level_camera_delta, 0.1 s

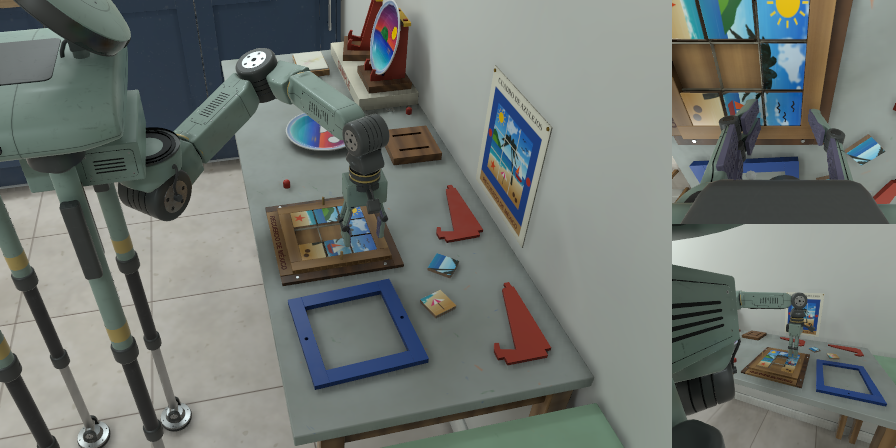R 55 909 1052, 0 100 0, 98 0 21, 63. Base. Camera 959, 0 64 77, 100 0 0

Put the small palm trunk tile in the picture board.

R521477493500510500500 B500500500
